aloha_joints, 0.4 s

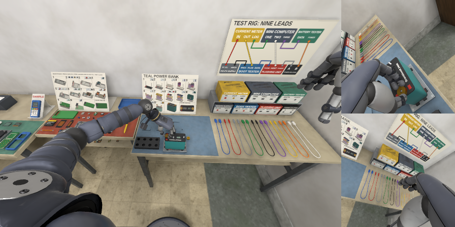R joints 113 53 -69 120 -93 102 -114, 443 -192 560, 0 0 -100, 100 0 0, 96, tips 15 -12 123, 21 106 124, 4 106 125, -13 107 122, -28 104 102. L joints 41 44 -52 85 87 -64 -56, 524 198 123, 0 1 -100, -21 98 1, 15, tips 16 -32 124, 24 -61 125, 7 -62 124, -10 -41 60, -21 -41 54. Torso joints 880. Base. Camera 125 28 740, 66 24 -71, 34 -94 0
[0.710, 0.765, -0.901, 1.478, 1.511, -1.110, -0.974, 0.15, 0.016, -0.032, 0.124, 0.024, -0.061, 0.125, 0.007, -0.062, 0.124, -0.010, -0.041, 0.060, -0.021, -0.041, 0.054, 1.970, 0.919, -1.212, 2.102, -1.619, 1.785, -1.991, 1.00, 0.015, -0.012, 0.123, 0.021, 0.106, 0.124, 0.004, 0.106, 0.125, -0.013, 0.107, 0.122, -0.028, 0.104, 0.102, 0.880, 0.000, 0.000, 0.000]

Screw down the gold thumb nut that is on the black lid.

[0.949, 0.532, -1.050, 1.047, 1.656, -1.628, -1.849, 0.00, 0.014, -0.036, 0.122, 0.023, -0.058, 0.125, 0.007, -0.060, 0.124, -0.010, -0.041, 0.061, -0.020, -0.040, 0.055, 1.970, 0.918, -1.212, 2.099, -1.619, 1.785, -1.993, 1.00, 0.015, -0.012, 0.123, 0.021, 0.106, 0.124, 0.004, 0.106, 0.125, -0.013, 0.107, 0.122, -0.028, 0.104, 0.102, 0.880, 0.000, 0.000, 0.000]
